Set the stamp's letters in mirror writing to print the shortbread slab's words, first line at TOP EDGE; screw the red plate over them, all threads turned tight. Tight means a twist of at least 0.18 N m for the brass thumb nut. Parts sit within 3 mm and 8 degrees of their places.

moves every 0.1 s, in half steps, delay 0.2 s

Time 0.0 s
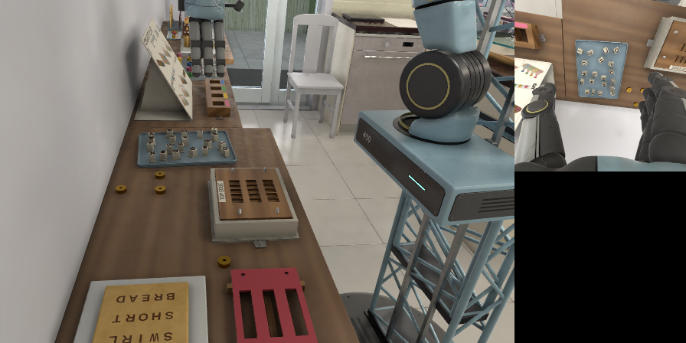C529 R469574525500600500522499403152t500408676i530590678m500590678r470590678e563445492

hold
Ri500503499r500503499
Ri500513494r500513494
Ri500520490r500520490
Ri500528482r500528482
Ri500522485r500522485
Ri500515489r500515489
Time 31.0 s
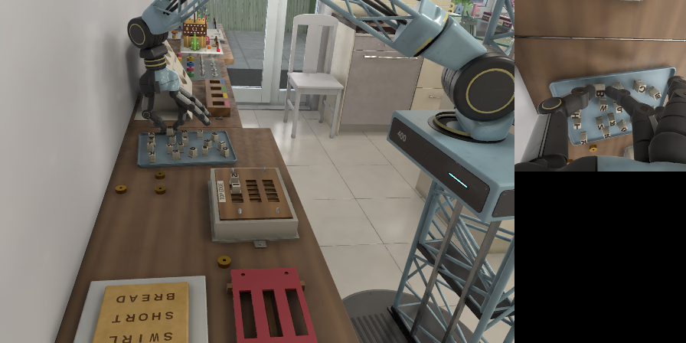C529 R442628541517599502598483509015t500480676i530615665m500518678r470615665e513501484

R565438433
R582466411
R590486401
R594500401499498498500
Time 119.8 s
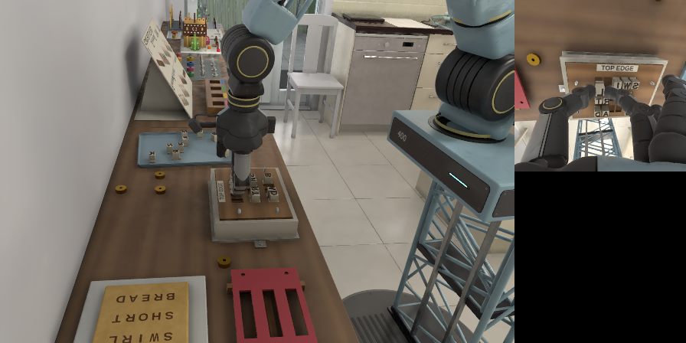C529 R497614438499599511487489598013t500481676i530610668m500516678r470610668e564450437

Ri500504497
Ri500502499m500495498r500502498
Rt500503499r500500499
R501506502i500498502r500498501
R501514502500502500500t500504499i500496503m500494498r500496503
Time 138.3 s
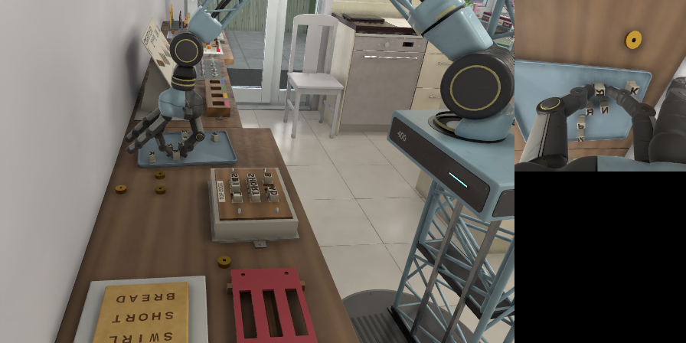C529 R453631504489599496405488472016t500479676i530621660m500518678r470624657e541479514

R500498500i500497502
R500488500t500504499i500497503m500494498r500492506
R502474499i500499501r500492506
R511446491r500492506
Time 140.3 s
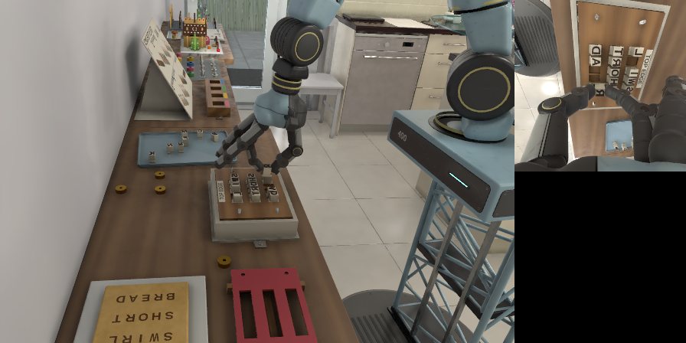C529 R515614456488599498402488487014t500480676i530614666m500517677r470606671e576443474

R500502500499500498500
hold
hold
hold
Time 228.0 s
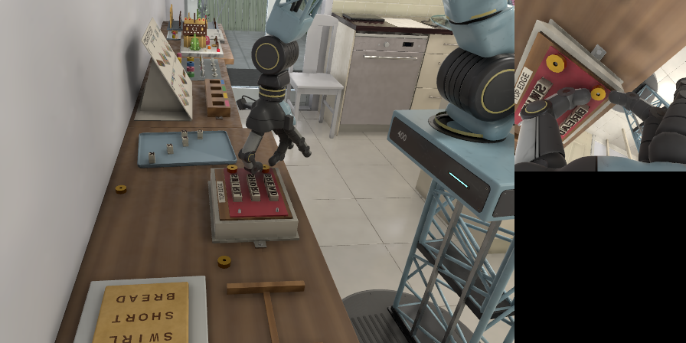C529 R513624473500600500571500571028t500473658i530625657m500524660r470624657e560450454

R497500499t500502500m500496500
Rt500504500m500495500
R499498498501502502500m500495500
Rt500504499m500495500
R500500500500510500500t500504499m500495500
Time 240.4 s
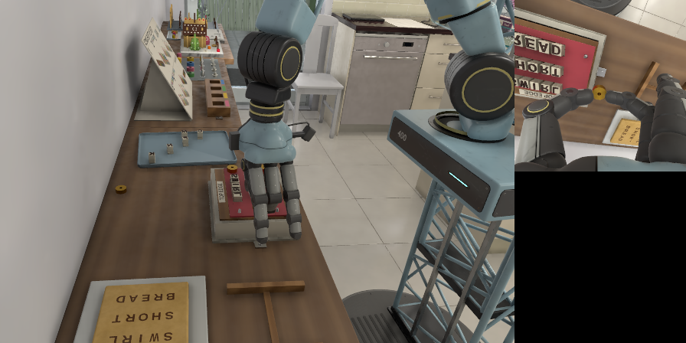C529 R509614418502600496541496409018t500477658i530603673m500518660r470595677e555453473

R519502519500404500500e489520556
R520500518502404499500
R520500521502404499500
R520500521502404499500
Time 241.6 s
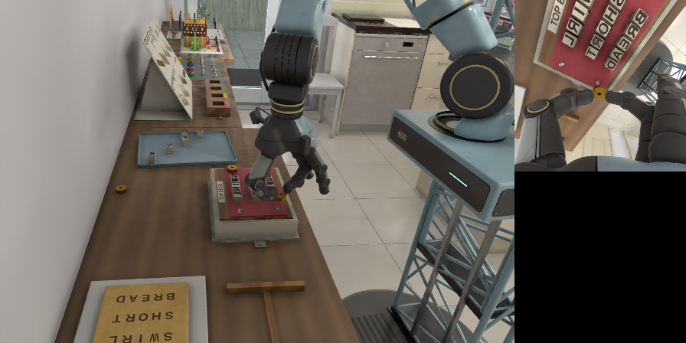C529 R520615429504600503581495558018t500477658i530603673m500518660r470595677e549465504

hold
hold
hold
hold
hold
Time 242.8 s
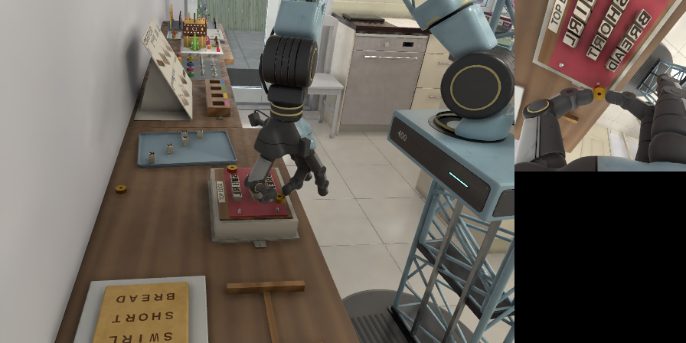C529 R519617429503600503580496559018t500477658i530603673m500518660r470595677e548467504

R500514500
R500508500
R500506500
R500506500
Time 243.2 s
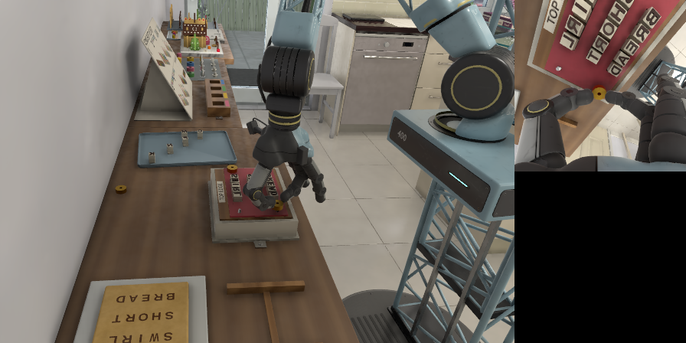C529 R519621429503600502580496560018t500477658i530603673m500518660r470595677e545469503

R500506500500502500500t500504498m500493497
R500504500500506500500
R500504500500512500500
R500502500499524503500
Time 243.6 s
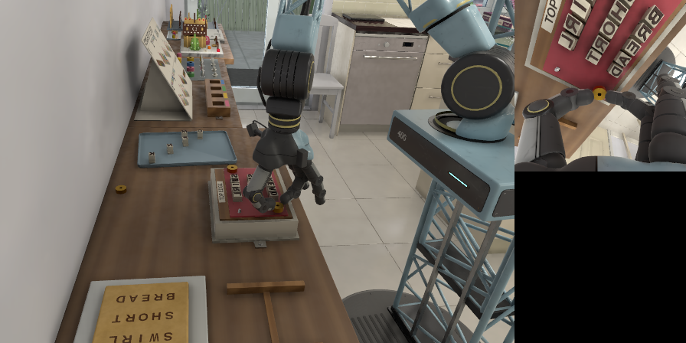C529 R519622429503600502580496559018t500477658i530603673m500518661r470595677e544469503

R500502500499538505500
R500502500497556507500
R500502500497570507500e521470464
R500502500499580505500
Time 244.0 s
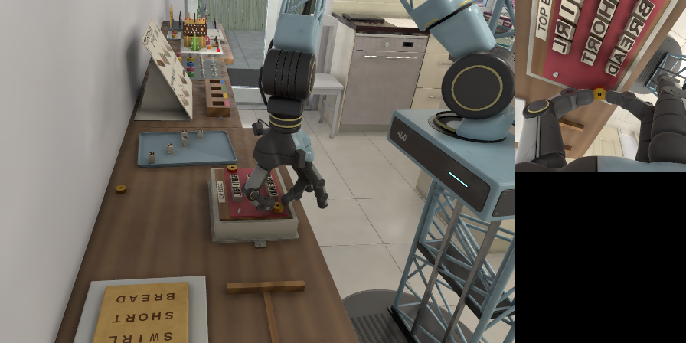C529 R519622429501600501591498541018t500478658i530603673m500518660r470595677e547465498

R500502500500588504500
R499502498499594503500
R499502498498598501500
R499502498498600501500
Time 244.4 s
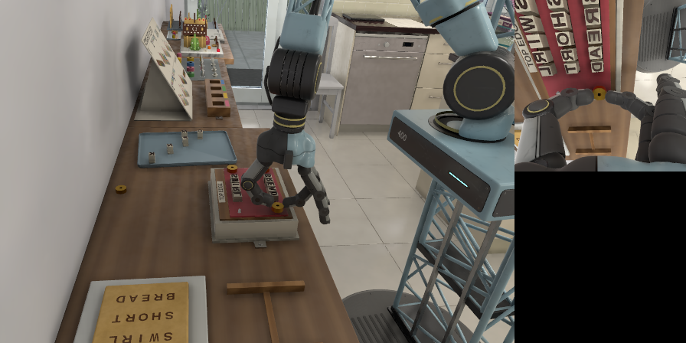C529 R519622429499600500600501492018t500477658i530603673m500518660r470595677e550460491

R498502497500600500500
R496502498500588500500
R497502499500570500500
R497500499500542500500
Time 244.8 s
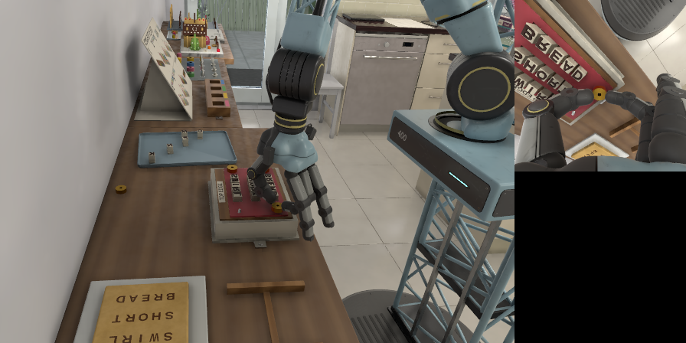C529 R519622429499600501571502430018t500477658i530603673m500518660r470595677e554455479

hold
hold
hold
hold
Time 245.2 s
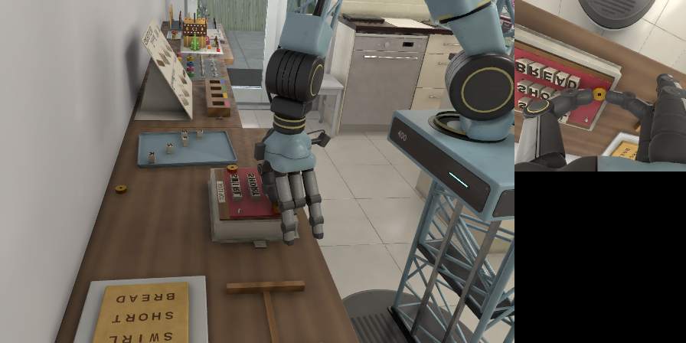C529 R519622429499600501544502410018t500477658i530603673m500518660r470595677e555453475

hold
hold
R500500500
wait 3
Rt500503499m500495498
Rt500501500m500498500
Rt500499500m500501500
hold
Rt500498500m500502500
Rt500497500i500505497m500504500r500507497
Rt500499500i500511492r500517491
Ri500515489r500521487
R500500500500498500500i500513490r500518487
R498500501500492500500i500511491r500514489
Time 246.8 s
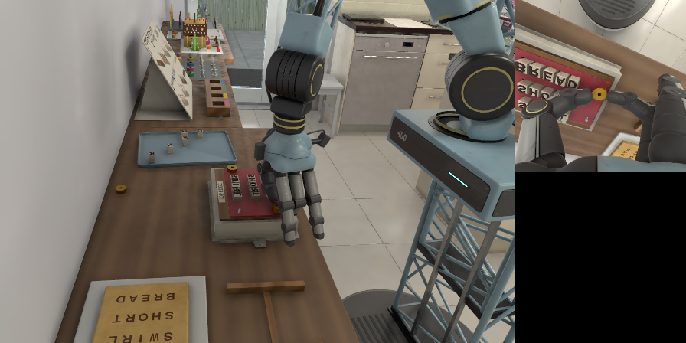C529 R519622429499600502544502410023t500475658i530607671m500521661r470602674e555453474

R498500501500480500500i500507494r500510492
R498500501499452498500i500505496
R501498502499426498500
R499498503499412498500r500501499
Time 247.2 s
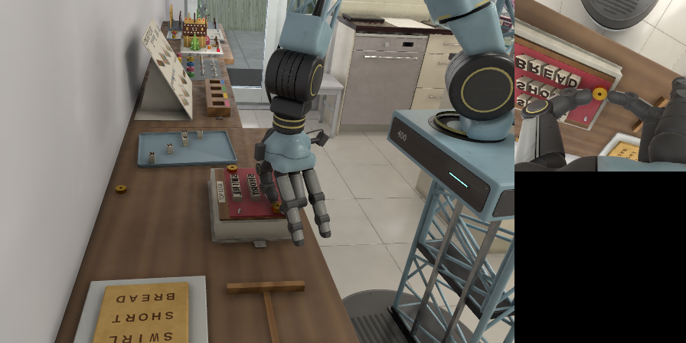C529 R519622429499600501550502413024t500475658i530622659m500522661r470621660e555453475

R499498503499412498500
R499496503500424500500
R505496504499440498500e490518546
R520498509498464489500
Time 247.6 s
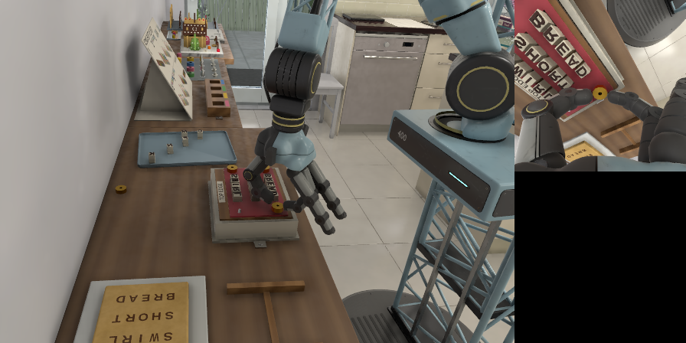C529 R519622429500600500589500455024t500475658i530625657m500522661r470624657e552457485

R531504516498484480500
R536508513498492480500
R536508502496494486500
R531510486498494492500
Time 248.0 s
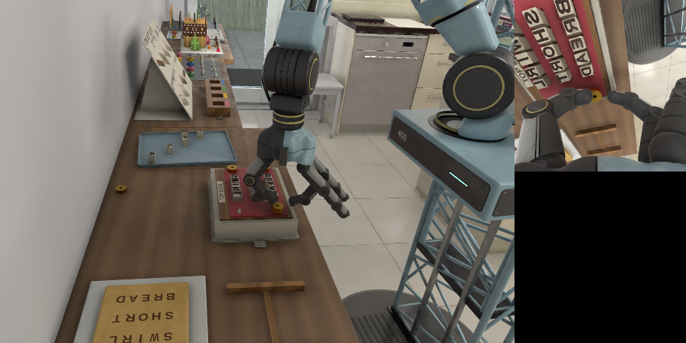C529 R522621431507600499598493484024t500475658i530624657m500522661r470624657e550461495

R519508470500494496500
R501508462501494497500
R484508465500494500500t500498503
R471506483499494498500t500497504
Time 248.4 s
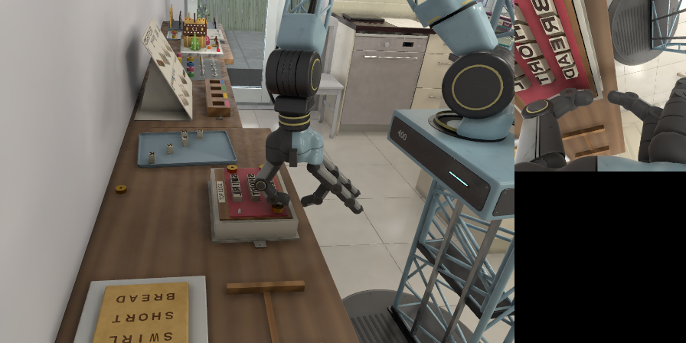C529 R528622429512599498599488489022t500477656i530624657m500522661r470624657e548463498

R466506497501494497500t500496505
R468506517501494497500t500494505
R478506530500494500500
R497506537500494500500t500492506
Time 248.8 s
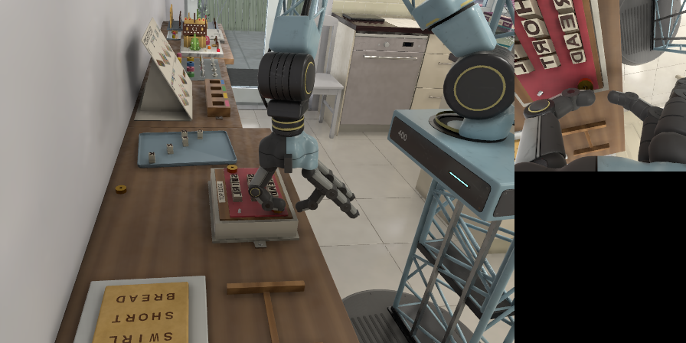C529 R524622425513599499599487493019t500480655i530624657m500522661r470624657e544466496

R512506535t500491506
R526508524501496497500t500491506
R534508510501494497500t500491506
R533510489501494497500t500492505
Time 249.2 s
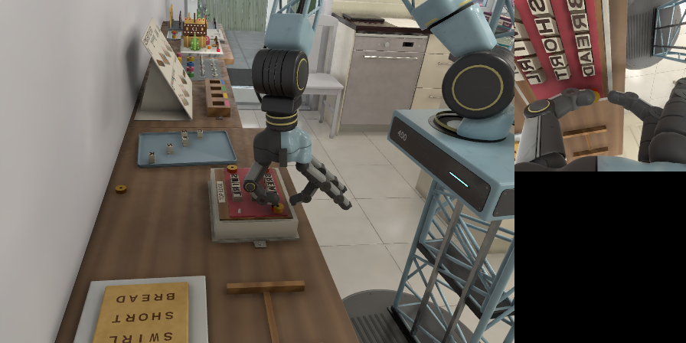C529 R522622431512599500599488498020t500479656i530624657m500522661r470624657e547466500

R524510474501494497500
R506512464501494497500
R487512463501494497500
R472510477499494498500t500494506
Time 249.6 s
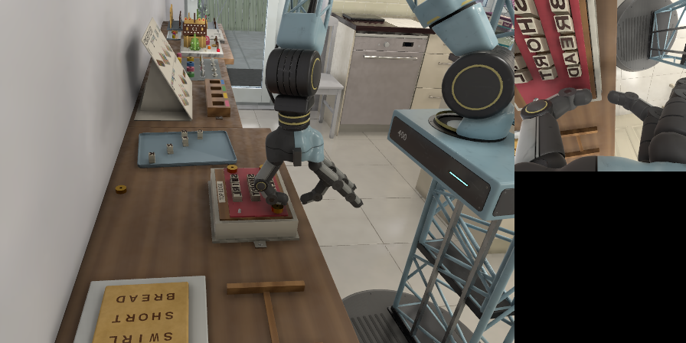C529 R528621431512599500599488502024t500475658i530624657m500522661r470624657e548464499

R465510493499494498500
R466510513501494497500e479528524
R474510527501494497500t500492506
R491510536501494497500
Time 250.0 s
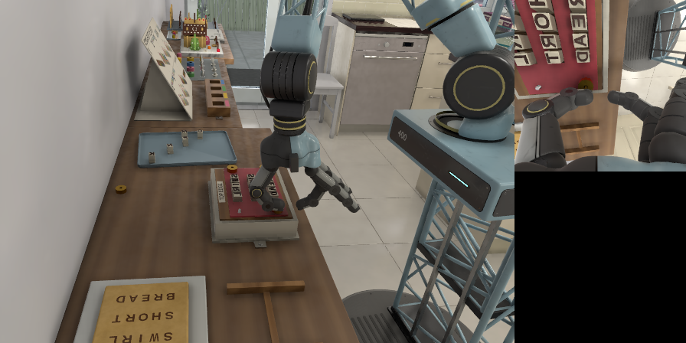C529 R523622426511599501599489507022t500477657i530624657m500522661r470624657e544467498

R507510535501494497500t500491506
R523510526501494497500t500491506
R532512514501496497500
R536512494501496497500
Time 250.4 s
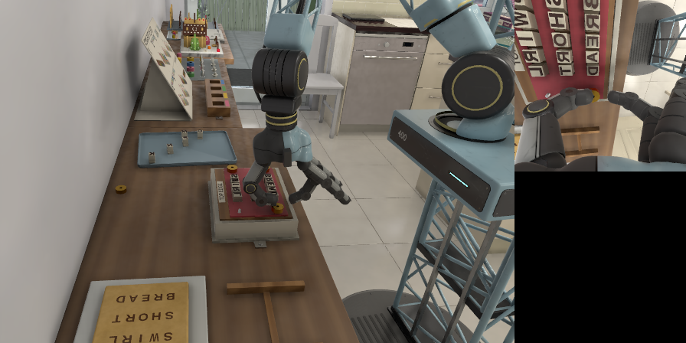C529 R522621432512599501599488512023t500476658i530624657m500522661r470624657e546468502

R530514477501494497500
R515514463501492497500t500497504
R492512460502492496500
R475512473501494495500
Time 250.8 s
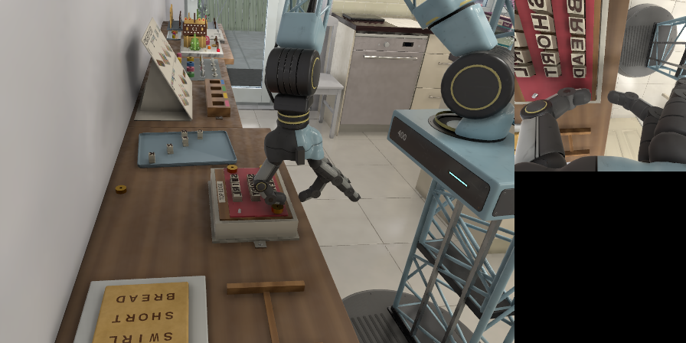C529 R528621432511599501598489515025t500474659i530624657m500522661r470624657e548465501

R465512488500494496500t500494505
R466512509501494497500t500494505
R472510524501494497500t500493505
R487510533501494497500t500492505
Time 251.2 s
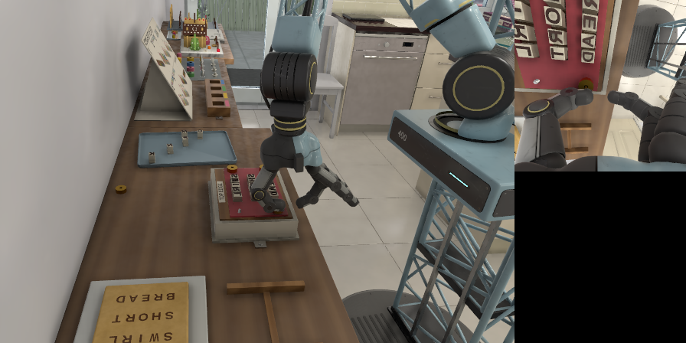C529 R524622427511599502597488521022t500477658i530624657m500522661r470624657e544468499

R502510538501494497500
R520510530501496497500t500492505
R531512516502496499500
R537512499503494498500
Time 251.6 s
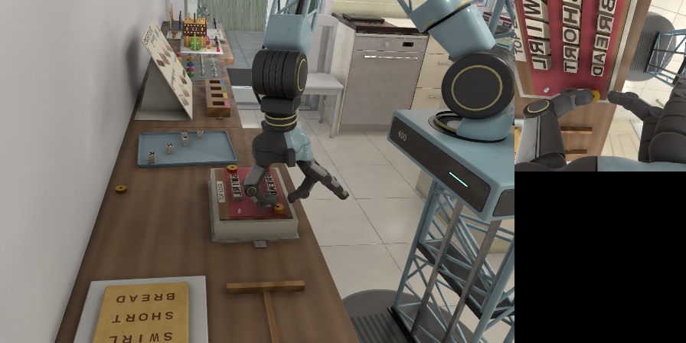C529 R521622432512599503596488526023t500476658i530624657m500522661r470624657e545469503

R533512480502494496500
R519512465500494496500t500497504e472518484
R498512462501492497500t500496504e463526485
R480512470501492497500t500496504e462528488
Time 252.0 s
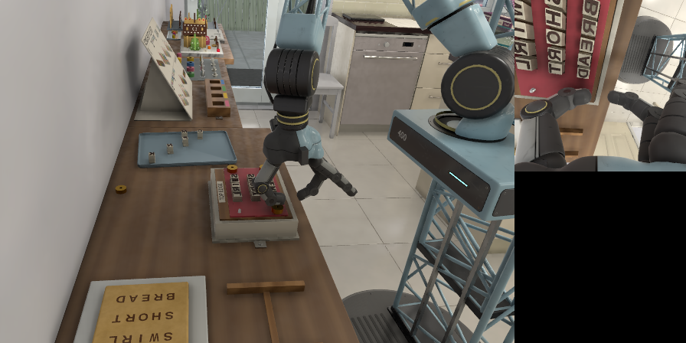C529 R527622433511599504595489529025t500474658i530624657m500522661r470624657e547466502

R468512482501494497500t500495504
R464510503501494497500
R467510520501494497500t500493505
R482510532501494497500t500492505
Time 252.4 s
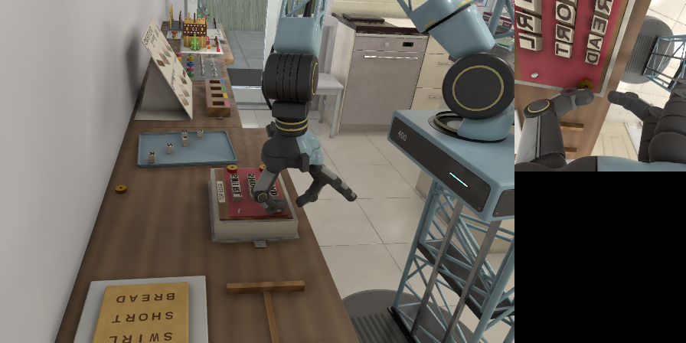C529 R525622428511599504593489534022t500478657i530624657m500522661r470624657e543469500

R498510536501494497500
R515510533502496499500
R528510523503496498500t500493504
R535510504503494498500t500494504
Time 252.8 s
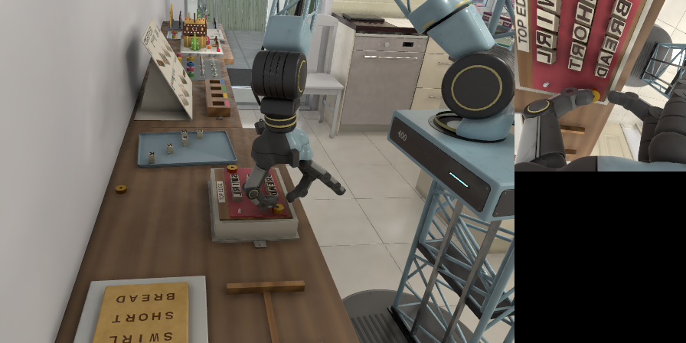C529 R521622432511599504591488539023t500476658i530624657m500522661r470624657e544471505

R533512485501494497500
R521512469501494497500t500497503
R502510461502494496500
R484510465502494496500
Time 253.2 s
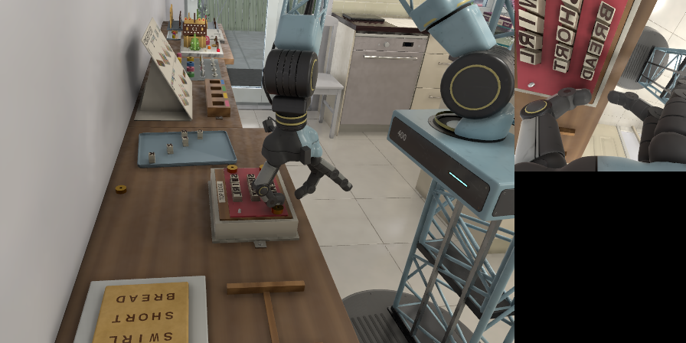C529 R526622434510599505590489542025t500474658i530624657m500522661r470624657e546468504

R472510477501494497500t500495504
R466508497498492501500
R465508512497494507500e497512518
R478506513t500493505e499508514
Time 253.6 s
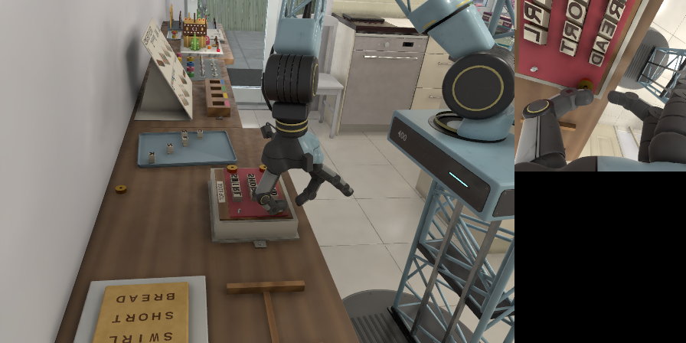C529 R524622428511599506587488547021t500478656i530624657m500522661r470624657e542471501

Rt500493505e496506505
hold
Rt500494504
R497506499498500501500t500492504m500502500
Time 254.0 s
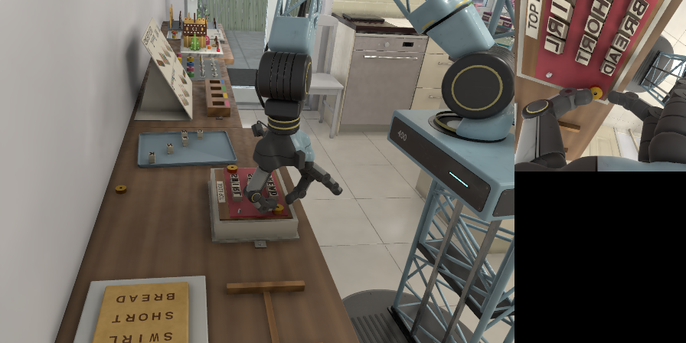C529 R520622430507600504587492549023t500476658i530624657m500522661r470624657e542471504

R492504498493496511500
R491502496488492519500t500491503
R493504497493484511500t500492503
R496506498500480500500t500500499
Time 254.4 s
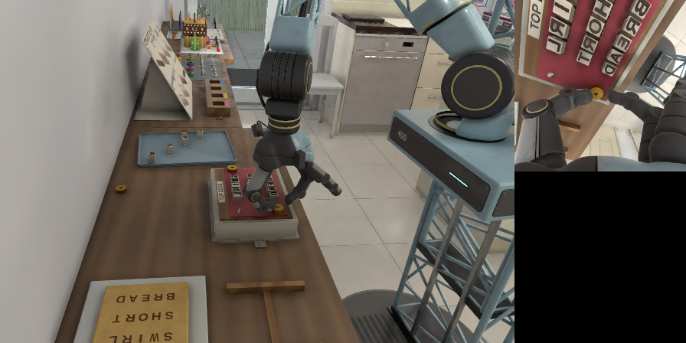C529 R520622430504600502586495551026t500475658i530624657m500523661r470624657e544470504

Rt500504497
R500502500502496499500t500505497
Rt500504498
hold
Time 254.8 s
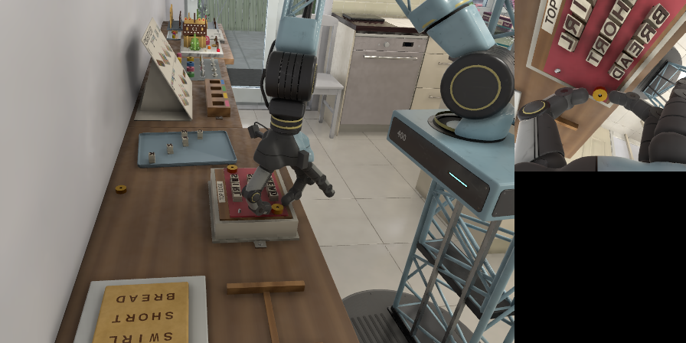C529 R518623429500600500580500560031t500470660i530624657m500524661r470624657e544470505

hold
hold
hold
R502500499t500501500m500497499
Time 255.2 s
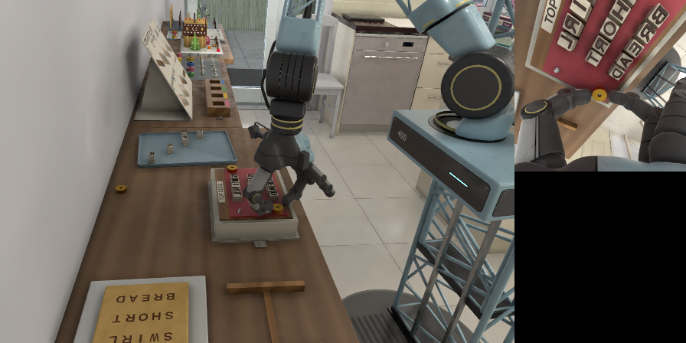C529 R519623429500600500580500560028t500473658i530624657m500524661r470624657e544470505

Rt500504500m500494499
R502500499
R500500500500502500500t500504500m500495500
R500500500500510500500t500504500m500495500
R500500500500518500500m500495500
